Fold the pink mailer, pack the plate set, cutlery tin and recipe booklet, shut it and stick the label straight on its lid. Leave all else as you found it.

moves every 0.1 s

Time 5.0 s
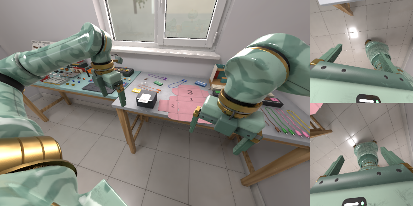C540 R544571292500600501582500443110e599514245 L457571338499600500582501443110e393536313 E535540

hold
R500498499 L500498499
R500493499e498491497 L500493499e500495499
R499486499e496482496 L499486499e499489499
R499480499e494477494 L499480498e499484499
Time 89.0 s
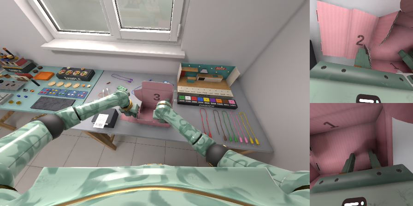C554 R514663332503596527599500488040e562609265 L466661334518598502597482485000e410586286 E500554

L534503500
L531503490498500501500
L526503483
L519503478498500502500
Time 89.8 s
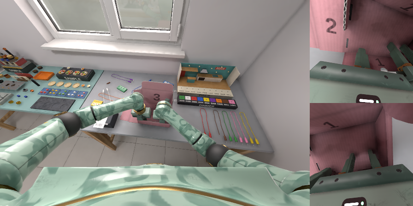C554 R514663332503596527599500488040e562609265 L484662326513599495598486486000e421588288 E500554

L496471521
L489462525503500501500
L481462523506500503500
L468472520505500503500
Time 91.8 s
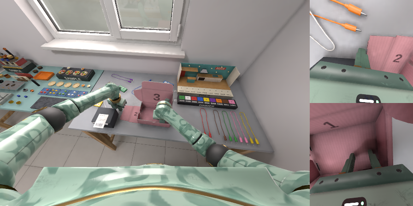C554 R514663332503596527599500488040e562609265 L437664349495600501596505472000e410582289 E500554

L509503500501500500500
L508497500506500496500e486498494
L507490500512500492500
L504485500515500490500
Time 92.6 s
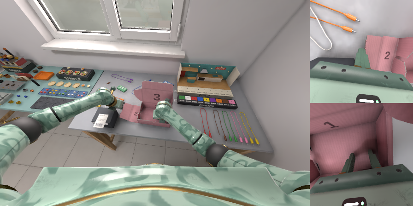C554 R514663332503596527599500488040e562609265 L441657348514595528596493474000e394580278 E500554

L510485498501497482500
L512483498497497482500
L514481498495498483500
L516480499494501483500
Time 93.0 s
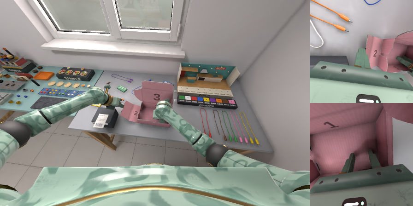C554 R514663332503596527599500488040e562609265 L446650347536589528593469479000e389579275 E500554

L518480500493503483510
L519483501492504484506
L522488500492504484507
L528493498492504485500
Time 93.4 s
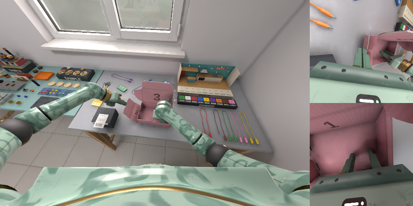C554 R514663332503596527599500488040e562609265 L454643347557581516582446480002e391579277 E500554

L535499494491504487540
L538507492493504490532
L536512492496502493529
L532514495499500499500
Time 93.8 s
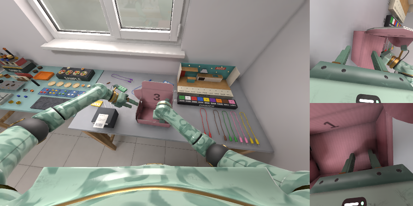C554 R514663332503596527599500488040e562609265 L467644344569573506572433482063e399584279 E500554

L527514498502499505494
L519512499504498511500
L511509500505497515487
L506506500506497516500
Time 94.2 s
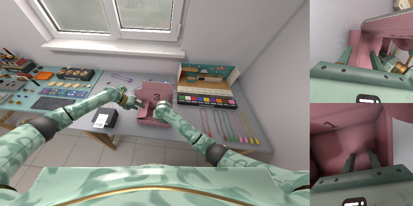C554 R514663332503596527599500488040e562609265 L477648343562578510578441481054e403585282 E500554

L503505500506497517495
L502505499506497517500
L500506499506497517495
L499509501507497517500e510498508
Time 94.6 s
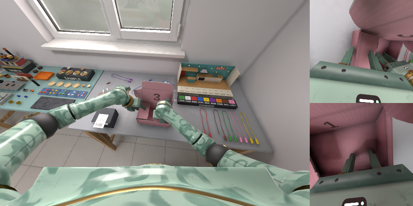C554 R514663332503596527599500488040e562609265 L478650342538590521592466481044e405583285 E500554

L498511503508497517496
L500515504509496515500
L500520505510496514500
L499524508512496512500
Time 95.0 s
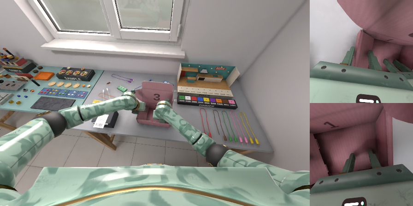C554 R514663332503596527599500488040e562609265 L478656344516592535598489482040e411586287 E500554

L496523509513497511495
L491513509515497508500
L489501507516498506484
L489495507518498504500
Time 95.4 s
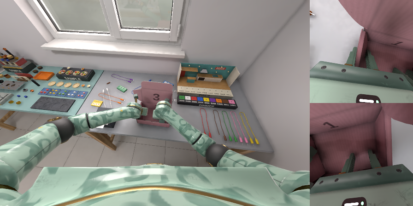C554 R514663332503596527599500488040e561609265 L477661346506585552599502485026e414591283 E500554

L490496507517498502490
L493502505511499501489
L496508503
L497512503e504502501
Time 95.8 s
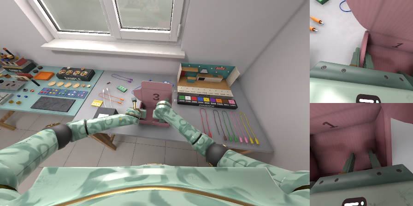C554 R514663333503596527599500488040e562609266 L474660348504574567599506487012e413594279 E500554

L497513502500499502500e505502502
L497512502500499502497
hold
L497511502500499502496
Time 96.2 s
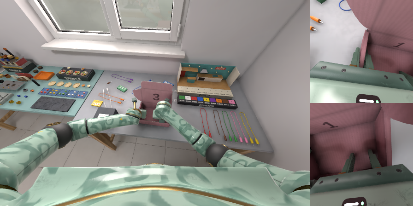C554 R514663333503596527599500488040e562609266 L474661348504574567599507486011e413593281 E500554

L497511502500499502508
L496510502501499502500
hold
hold
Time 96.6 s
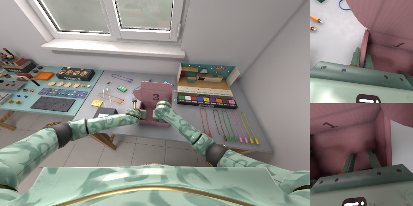C554 R514663333503596527599500488040e562609266 L474661348504575566599507486011e413593281 E500554

L495509503504499507500
L493507504506499512510
L491506505507498515506
L493506505507498514505
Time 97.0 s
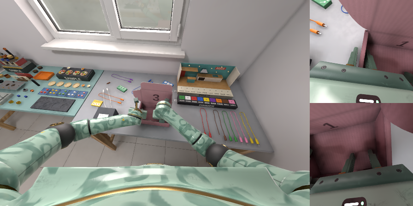C554 R514663333503596527599500488040e562609266 L474660348496573569597519486020e416594281 E500554

L492509505507498510500
L494513504
hold
hold
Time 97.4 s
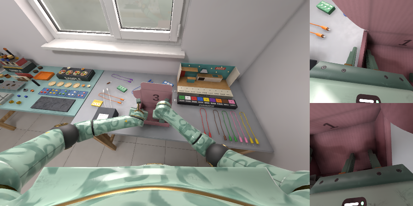C554 R514663333503596528599500488040e562609266 L473660349491570571595526486027e418595281 E500554

hold
hold
L497503503503498502503
L499494502e501500500
L501492503
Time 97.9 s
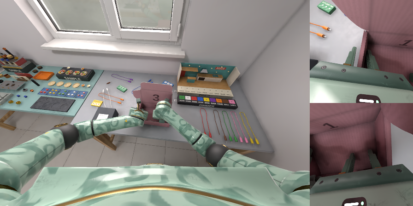C554 R514662332503596527599500488040e562609265 L473660348490570571595527487030e418595280 E500554

L501495502
L500499501
hold
hold
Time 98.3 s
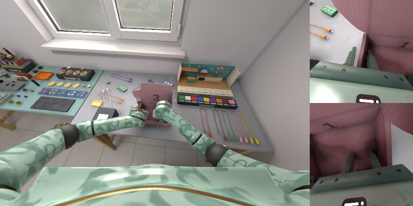C554 R514663332503596527599500488040e562609265 L473658348489568573595528488030e418595280 E500554

hold
L499502504502500502508
L498504507504500504500
L498508506503500503500
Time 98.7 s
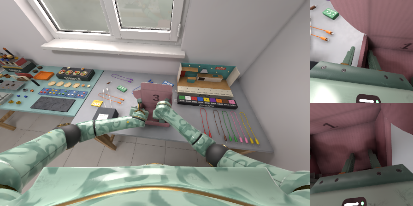C554 R514663332503596527599500488040e562609265 L473658350487565575594532489038e419596280 E500554

L498511502
L498514502
L498516502
L498516502
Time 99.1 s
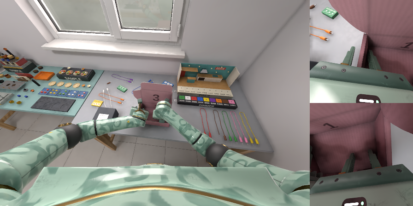C554 R514663333503596528599500488040e562609266 L473660351487566574594532489038e420596281 E500554

hold
hold
hold
L497514503504499501496
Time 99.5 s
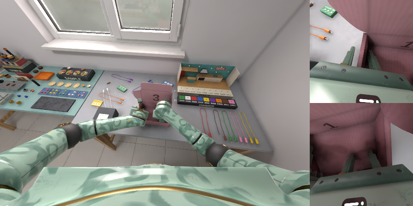C554 R514663333503596528599500488040e562609266 L473660350487567573594532488037e420596281 E500554

L497515503503499501500
hold
R500501502500500500500 L500501503500500500500
L500501503
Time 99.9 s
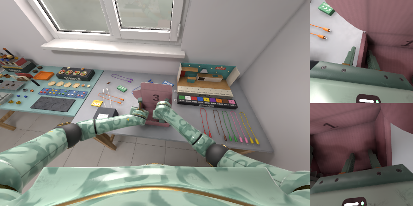C554 R514662332503596528599500489040e562609265 L473660349487571569594531486034e420595281 E500554

hold
hold
hold
R500506500 L499499498
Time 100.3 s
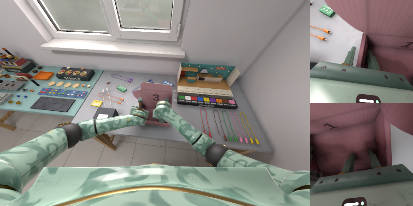C554 R514662333503596528599500488040e562609265 L473660350487569571594532487034e420595281 E500554

R500510500 L499497496
R501511500 L499498497
hold
hold
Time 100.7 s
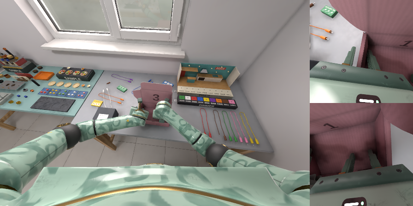C554 R514663333503596528599500488040e562609265 L473659349487568572594532487034e420596280 E500554

hold
L502489496497500497505
L505478491493500494500
L504476492490500490500
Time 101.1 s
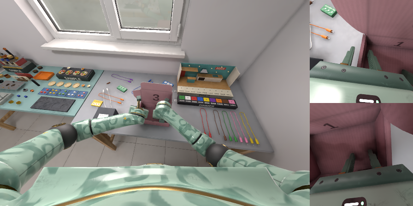C554 R514663333503596528599500488040e562609266 L474653347491573568596525486039e417595280 E500554

L501480495488499488500e482487505
L499482497487499487500
L498482498486500487490
L493482501485501488500
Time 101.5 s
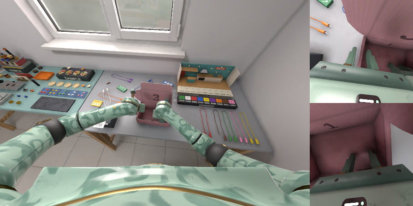C554 R514663333503596528599500488040e562609266 L473645345505585553599505484029e409590282 E500554

L487481505485502489486
L481482509485502490500
L476484513485503490493
L474488518484503490500
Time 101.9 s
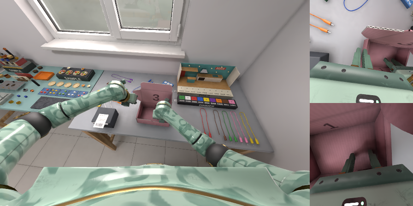C554 R514663333503596528599500488040e562609266 L464638348519592533597487482007e401581284 E500554

L474492521484503490493
L479495524485503490500
L485498526485503490500
L496501528485504490500
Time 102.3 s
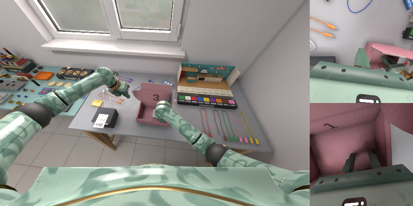C554 R514663333503596528599500488040e562609266 L456636358534594511593468483000e402575289 E500554

L507503527486504491500
L519503518489502493500
L526502507493501496500
L522502494
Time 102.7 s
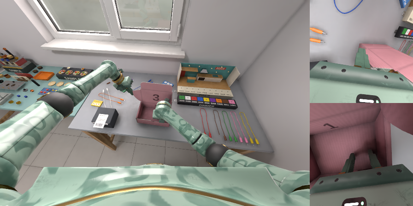C554 R514663333503596528599500488040e561609265 L463637364542590497589458485000e418573299 E500554

L513501484
L504502480505499500500
L500502481510497499500
L501502482515496500500
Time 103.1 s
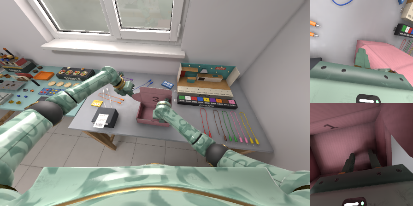C554 R514663333503596528599500488040e562609265 L467637357543590504590459483000e409577292 E500554

L503502483517496500500
L507501484517496501500
L509501485516497502500
L515500485512497503500
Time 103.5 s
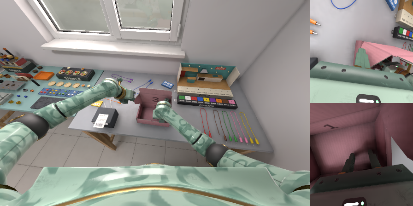C554 R514663333503596528599500489040e562609265 L469637350540587529591465479000e399581282 E500554

L520501485508498505500
L526500491504498507500
L529501497502498507500
L530501506501499506500
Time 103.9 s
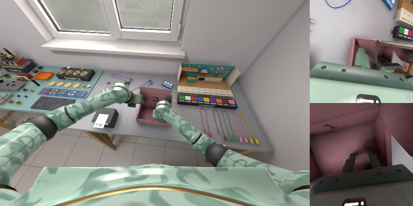C554 R514663333503596528599500489040e562609266 L480637346530587538595476480000e404585283 E500554

L528501514500500505500
L523501523
L517501526
L510500518
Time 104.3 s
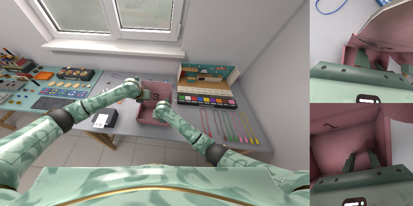C554 R514663333503596528599500489040e562609266 L488637354527589538596480480000e415585290 E500554

L503500505499499501500
L496504481496499507500
L491508459493499513500
L487507451491498516500e495499499
